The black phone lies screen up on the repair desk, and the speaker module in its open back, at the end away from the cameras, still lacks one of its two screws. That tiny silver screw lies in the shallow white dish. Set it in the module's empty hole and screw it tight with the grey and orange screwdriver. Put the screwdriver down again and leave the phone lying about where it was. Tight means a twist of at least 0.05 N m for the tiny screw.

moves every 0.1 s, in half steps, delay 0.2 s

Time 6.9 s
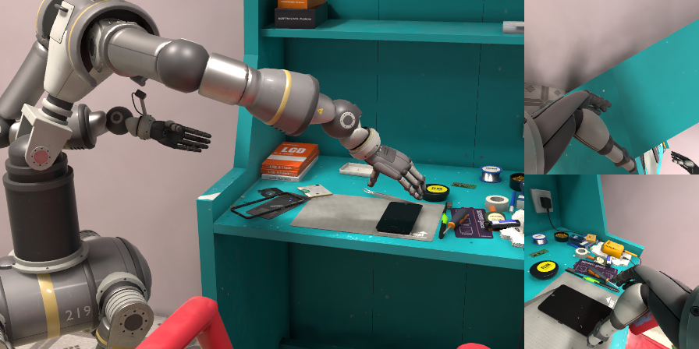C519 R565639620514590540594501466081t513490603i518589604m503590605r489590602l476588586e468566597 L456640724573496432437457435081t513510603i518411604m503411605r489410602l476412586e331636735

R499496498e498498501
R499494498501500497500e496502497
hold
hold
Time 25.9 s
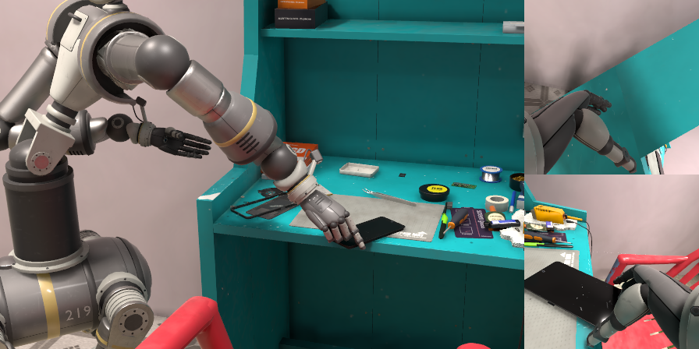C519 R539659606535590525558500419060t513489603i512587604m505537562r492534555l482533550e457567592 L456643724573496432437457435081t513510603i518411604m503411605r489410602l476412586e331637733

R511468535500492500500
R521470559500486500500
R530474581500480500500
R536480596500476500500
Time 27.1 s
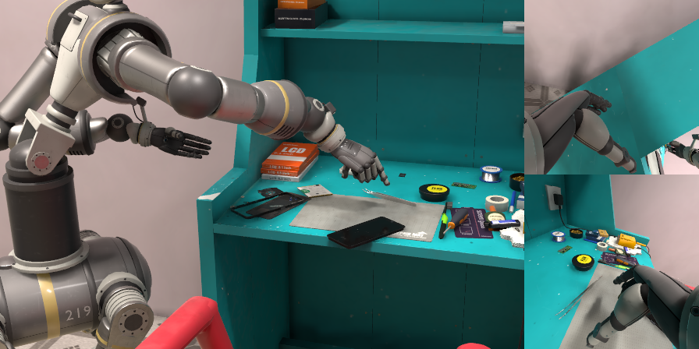C519 R556645657518591538590501456060t513489603i512587604m505537562r492534555l482533550e471584598 L456643724573496432437457435081t513510603i518411604m503411605r489410602l476412586e331636733

R512504563499440498500
R512504563500440500500
R514504562500440500500
R512504563499438498500
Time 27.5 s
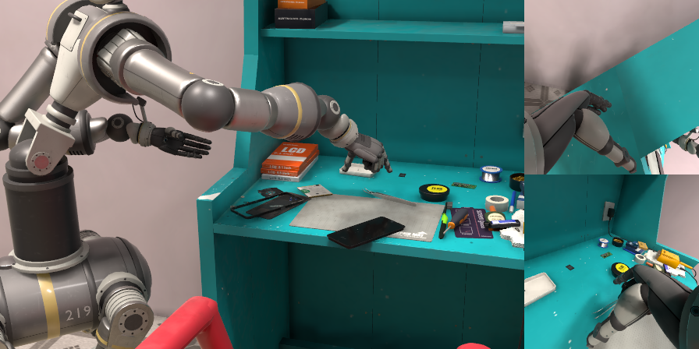C519 R558646670503590543600500492060t513489603i512587604m505537562r492534555l482533550e475589600 L456643724573496432437457435081t513510603i518411604m503411605r489410602l476412586e331636733

R512506563499438498500e543534545
R512504563497438499500
R510504564498438501500
R510506564500438500500
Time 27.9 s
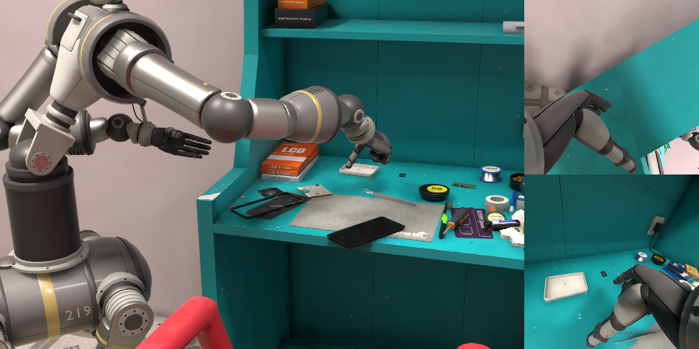C519 R561647683484590540593500537060t513489603i512587604m505537562r492534555l482533550e483597608 L456643724573496432437457435081t513510603i518411604m503411605r489410602l476412586e331636733

R510506564499438498500
R511504562499442498500
R510502558500448500500
R506502542500460500500
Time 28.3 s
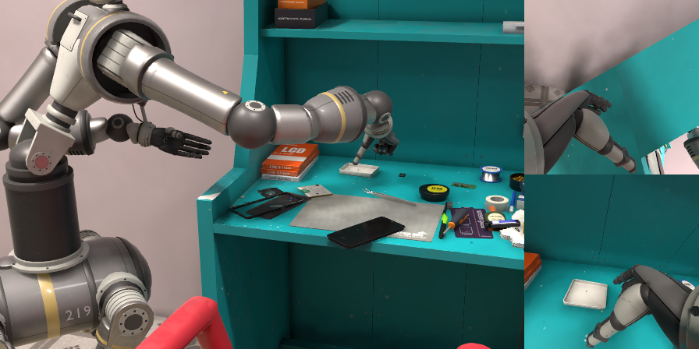C519 R563648699466590526563501578060t513489603i512587604m505537562r492534555l482533550e497607630 L456643724573496432437457435081t513510603i518411604m503411605r489410602l476412586e331636733

R505502527499474498500
R501502511499488498500
hold
R500502500500500500500
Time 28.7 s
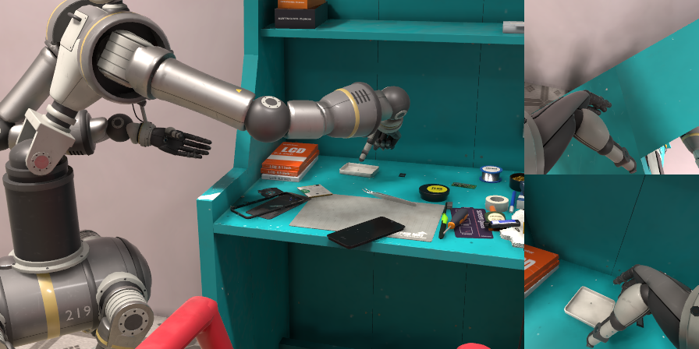C519 R564648705462591519545500590060t513489603i512587604m505537562r492534555l482533550e502607642 L456643724573496432437457435081t513510603i518411604m503411605r489410602l476412586e331636733

hold
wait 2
Ri501502500m500500502
Ri503502500m499501514
Ri505501500m499512531
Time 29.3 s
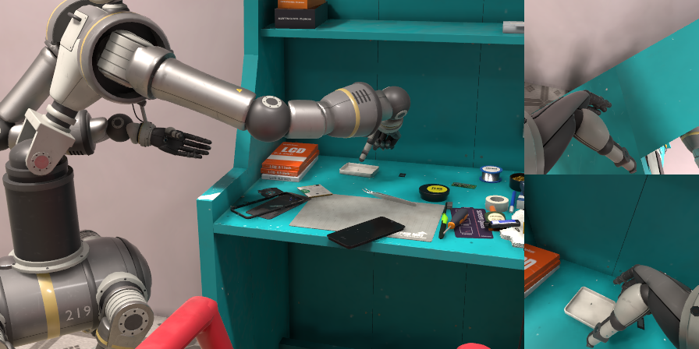C519 R564648705462591519544500590060t513489603i512587604m505537562r492534555l482533550e502607642 L456643724573496432437457435081t513510603i518411604m503411605r489410602l476412586e331637733

Ri506501500m499538539
Rm501550529
Rm501541513
Rm501523502
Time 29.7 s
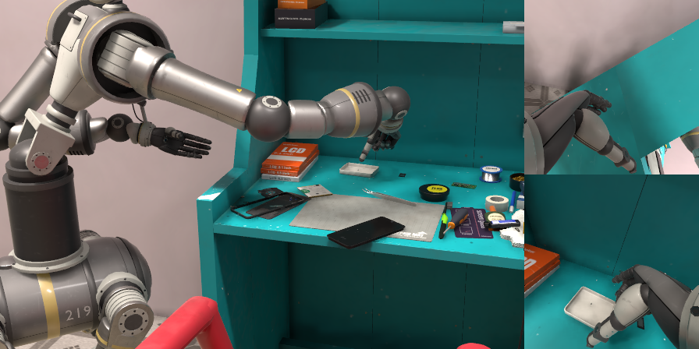C519 R564648705462591519545500590070t513489603i518588605m504557599r492534555l482533550e502607642 L456643724573496432437457435081t513510603i518411604m503411605r489410602l476412586e331637733

hold
Rt500501500i501499500m500500499
R498504501t500504502i501497501m500496500
R495510503t500509502i500495501m500495500
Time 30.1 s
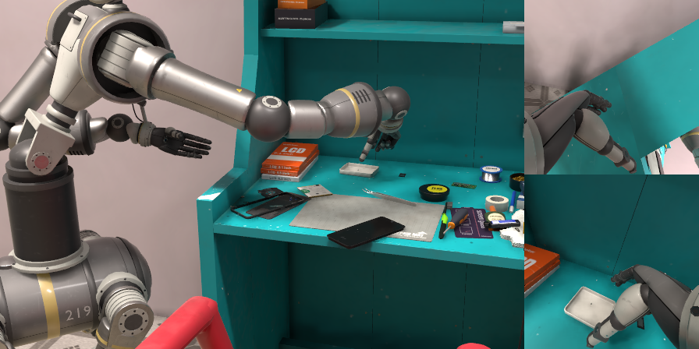C519 R564648705462591519545500590081t513489603i519588605m505589606r492534555l482533550e502607642 L456643724573496432437457435081t513510603i518411604m503411605r489410602l476412586e331637733

R491518505t500503501i500501500m500499500
R488526506t500504500i500500499m500497500
R488528506i500501499m500496500
R489528505t500503500i500500499
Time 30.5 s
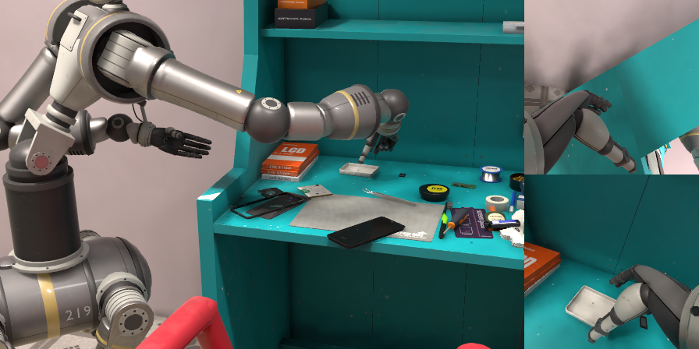C519 R563650706462591519545500589076t513495605i519581607m505585605r492534555l482533550e502609641 L456643724573496432437457435081t513510603i518411604m503411605r489410602l476412586e331637733

R493526504i500501499
R498524501i501503498
R500518500i501503498
R500512500t500513502i500499500m500492500
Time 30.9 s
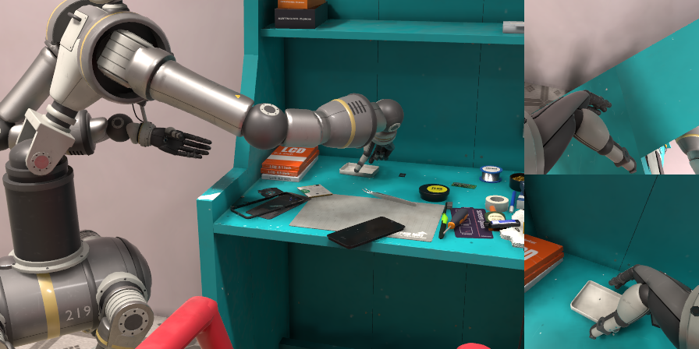C519 R560656707462591519545500590070t513498605i519579607m505581605r492534555l482533550e501611641 L456643724573496432437457435081t513510603i518411604m503411605r489410602l476412586e331637733

R500506500t501532499i499490501m500483499r500500498l501500498
Rt503545493i499483501m499477497
R499506498t502536493i499485500m499481497r500500497
Rt501525496i499489500m499486498l501500498
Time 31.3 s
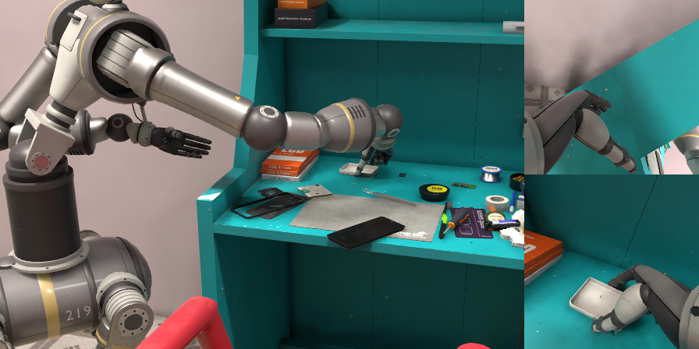C519 R560659707462591519545500589057t513507606i519576608m506576605r492534555l482533549e500613642 L456643724573496432437457435081t513510603i518411604m503411605r489410602l476412586e331636733

Rt501515498i500496500m500491499r500500498
Rt500511499i500498500m500493500r500500498l500500498
Rt500509500i500500499m500495500r500500498l500500498
Rt500508500m499496500r500500498
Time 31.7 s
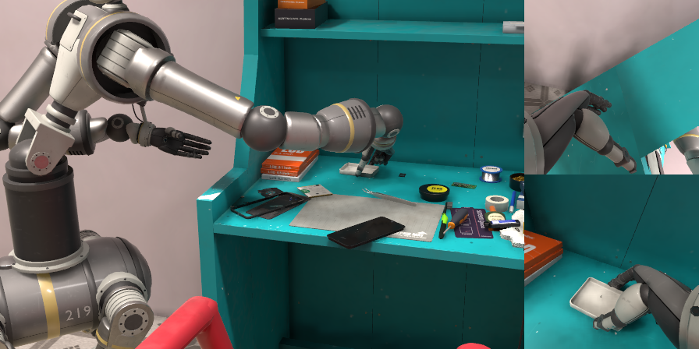C519 R561659707462591519545499589056t513507606i520575608m506575605r492534551l483533546e500613642 L456643724573496432437457435081t513510603i518411604m503411605r489410602l476412586e331637733

Rt500507500m499497500r500500498l500500498
Ri500500499m499496500r499500498
Ri500500499r499501498l500501499
Rt501506500i500500499m499497500l500501499
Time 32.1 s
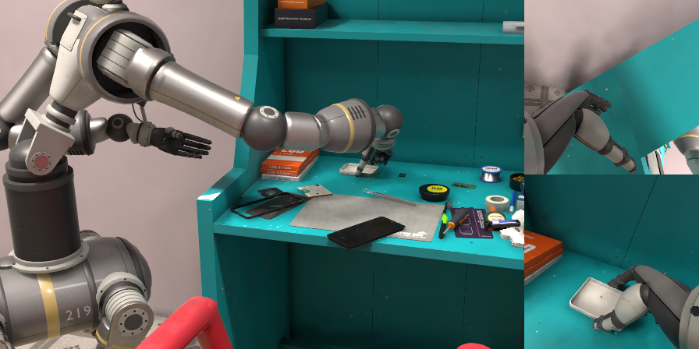C519 R560659707462591519545499589057t513506606i520575608m506575605r492534549l482533544e500613642 L456643724573496432437457435081t513510603i518411604m503411605r489410602l476412586e331637733

R499500498i500501499
R499494498i500501499r500501499l500501499
R500482496498502501500i500501499e503484489
R501468493t500506500i500501499m500497500r500501499
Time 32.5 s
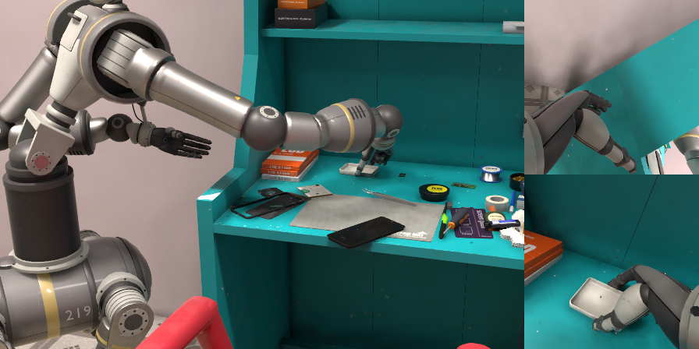C519 R560659707462591519545500590057t513506606i520575608m505575605r491534548l482534543e500613642 L456643724573496432437457435081t513510603i518411604m503411605r489410602l476412586e331637733

R505468479500504500500i500501499r500501500
R509480461500510500500i500501499
R515490441500514500500i500503499m500496500r500501500
R517496428500516500500i500503499
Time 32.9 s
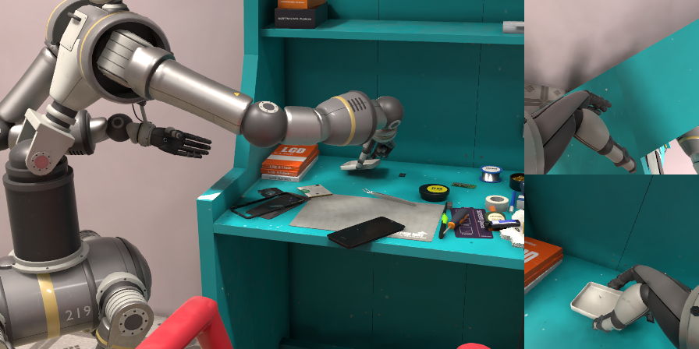C519 R561653704463591520547500588056t513507606i519574608m505576605r492536547l482535543e500609639 L456643724573496432437457435081t513510603i518411604m503411605r489410602l476412586e331637733

R520502420500518500500i500503499
R522504419500520500500t499505500i500503499
R520504420500520500500i500503499
R518502421500520500500i500503499
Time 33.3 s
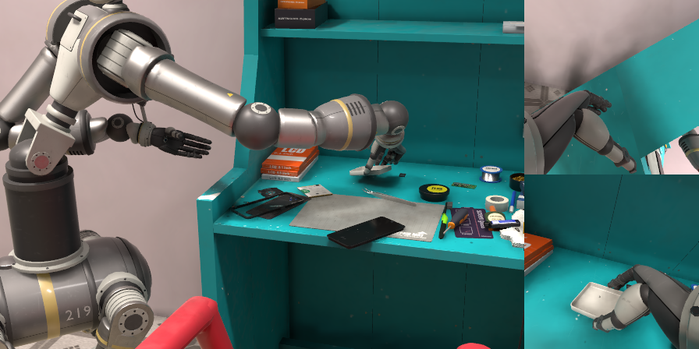C519 R565652688466591524558500581056t513507606i519574608m505576605r492536547l482535543e497608630 L456643724573496432437457435081t513510603i518411604m503411605r489410602l476412586e331637733

R517504419498518501500i500503499e487486471
R519504418500518500500i500503499e490486476
R520504420500520500500i500503499e490490480
R520502420500520500500i500503499e492492484
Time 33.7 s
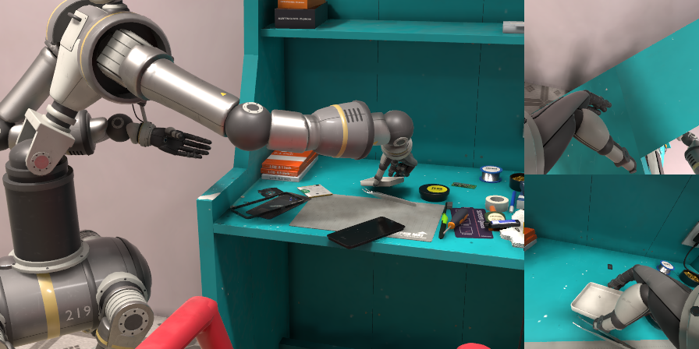C519 R569653670469591529569501572056t513507606i519574608m505576605r492536547l482535543e493606623 L456643724573496432437457435081t513510603i518411604m503411605r489410602l476412586e331637733

R520504420500518500500i501503499
R520504420500520500500i501503499
R518502421500520500500i500503499
R518502421500518500500i500503499
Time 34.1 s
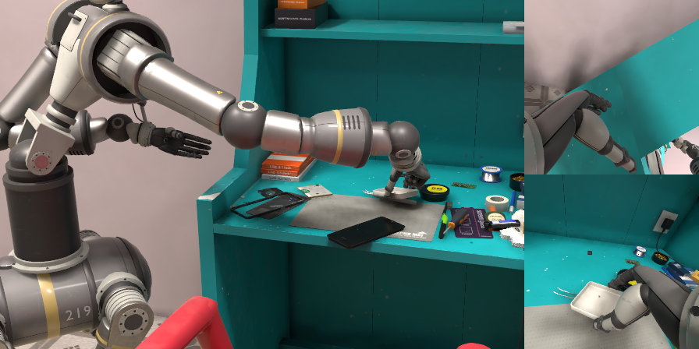C519 R574654653474591533579500561056t513507606i519574608m505576605r492536547l482535543e492604620 L456643724573496432437457435081t513510603i518411604m503411605r489410602l476412586e331637733

R519504423497518499500i500503499
R519504427495518498500i500503499
R515498441488514495500i500503499
R509494461481510489500i500503499m501495500
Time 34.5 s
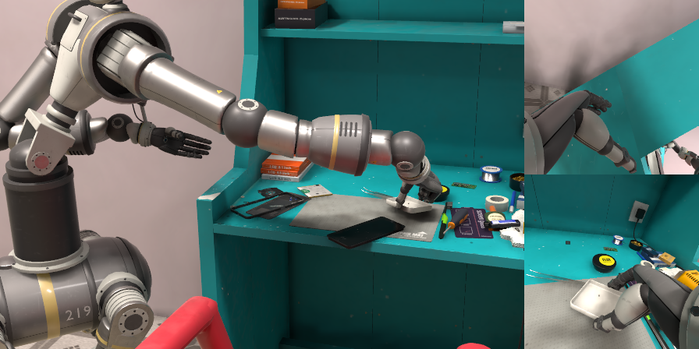C519 R578654636479591536587501549056t513507606i520574608m505576605r492536547l482535543e492603620 L456643724573496432437457435081t513510603i518411604m503411605r489410602l476412586e331637733

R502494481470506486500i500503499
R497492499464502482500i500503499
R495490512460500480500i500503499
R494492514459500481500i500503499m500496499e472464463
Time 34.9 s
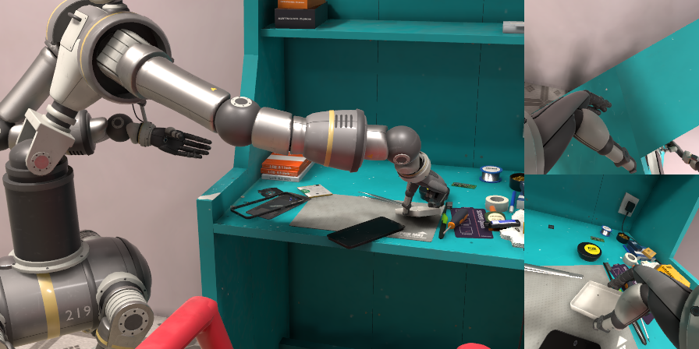C519 R579653628491598517590501543056t513507606i519574608m506576606r492536547l482535543e487600613 L456643724573496432437457435081t513510603i518411604m503411605r489410602l476412586e331637733

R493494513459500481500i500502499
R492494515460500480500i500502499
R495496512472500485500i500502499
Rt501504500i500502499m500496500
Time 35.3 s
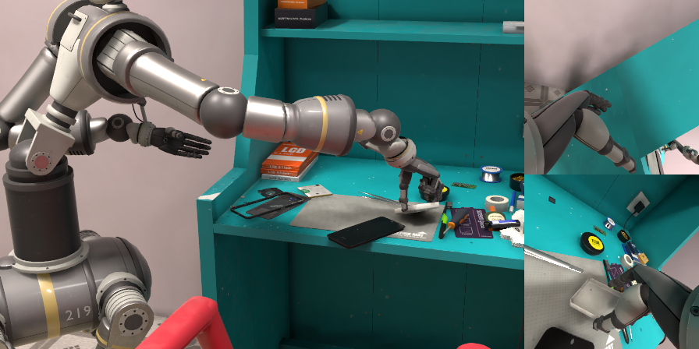C519 R579651630504599490590501543056t513506606i519575608m505575605r492536547l482535543e483594607 L456643724573496432437457435081t513510603i518411604m503411605r489410602l476412586e331637733

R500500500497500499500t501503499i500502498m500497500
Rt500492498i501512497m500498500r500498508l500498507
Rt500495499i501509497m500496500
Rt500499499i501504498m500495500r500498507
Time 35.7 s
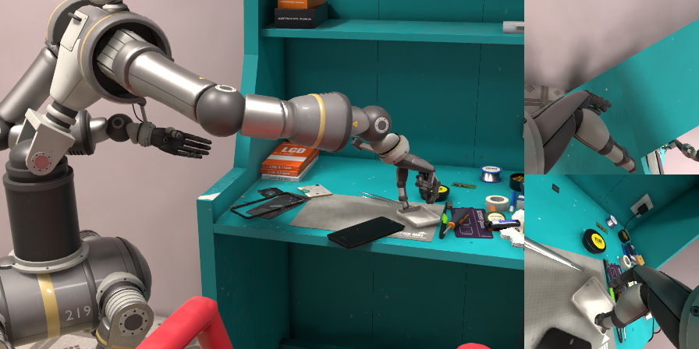C519 R578651631509598481590500543047t513513605i519574608m505570605r492536547l482535543e481593606 L456643724573496432437457435081t513510603i518411604m503411605r489410602l476412586e331637733

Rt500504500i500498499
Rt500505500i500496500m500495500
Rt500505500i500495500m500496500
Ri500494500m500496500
